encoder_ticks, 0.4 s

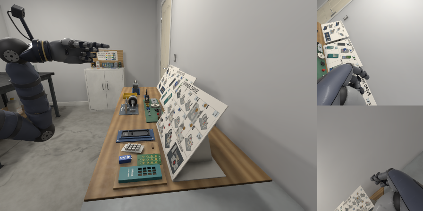R joints 28 53 -12 140 65 -34 104, 434 -92 347, 5 100 6, 100 -5 4, 96, tips 15 -12 123, 21 106 124, 4 106 125, -13 107 122, -28 104 102. L joints 12 49 52 144 32 -89 112, 391 492 421, 99 -11 3, -11 -99 0, 60, tips 15 5 124, 15 -97 125, 6 -44 75, -10 -40 66, -21 -39 60. Torso joints 662. Camera 629 -11 409, -7 94 -34, 100 8 2
2363,2657,1909,3638,2782,1662,3233,96,15,-12,123,21,106,124,4,106,125,-13,107,122,-28,104,102,2187,2608,2641,3682,2414,1033,3318,60,15,5,124,15,-97,125,6,-44,75,-10,-40,66,-21,-39,60,662

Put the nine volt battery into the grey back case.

2366,2656,1909,3638,2783,1660,3234,96,15,-12,123,21,106,124,4,106,125,-13,107,122,-28,104,102,2126,2624,2543,3676,2309,983,3337,31,15,-18,124,15,-77,125,6,-43,75,-10,-40,66,-21,-39,59,660
